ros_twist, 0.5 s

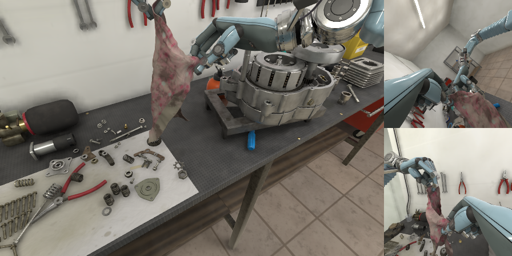R 497 -162 1184, -14 70 -70, 95 29 10, 0, tips 18 76 127, 19 90 127, 7 65 81, -10 65 58, -22 63 51. L 534 -95 1284, 15 -34 -93, 11 94 -32, 0, tips 16 -78 126, 19 -89 127, 7 -72 68, -10 -65 58, -22 -63 51. Head -19 41. Camera 126 -27 1356, 71 -24 -66, -32 -95 0

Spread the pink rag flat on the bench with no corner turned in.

right_twist: {linear: {x: -0.001, y: -0.055, z: 0.040}, angular: {x: -0.19, y: -0.22, z: -0.05}}
right_gripper: {position: 0.000}
right_thumb: {thumb_x: 0.000, thumb_y: 0.000, thumb_z: 0.000}
right_index: {index_x: 0.000, index_y: 0.000, index_z: 0.000}
right_middle: {middle_x: 0.000, middle_y: 0.000, middle_z: 0.000}
right_ring: {ring_x: 0.000, ring_y: 0.000, ring_z: 0.000}
right_little: {little_x: 0.000, little_y: 0.000, little_z: 0.000}
left_twist: {linear: {x: -0.009, y: 0.001, z: -0.010}, angular: {x: -0.01, y: 0.34, z: 0.54}}
left_gripper: {position: 0.000}
left_thumb: {thumb_x: 0.000, thumb_y: 0.000, thumb_z: 0.000}
left_index: {index_x: 0.000, index_y: 0.000, index_z: 0.000}
left_middle: {middle_x: 0.000, middle_y: 0.000, middle_z: 0.000}
left_ring: {ring_x: 0.000, ring_y: 0.000, ring_z: 0.000}
left_little: {little_x: 0.000, little_y: 0.000, little_z: 0.000}
head: {pan: 0.00, tilt: 0.00}
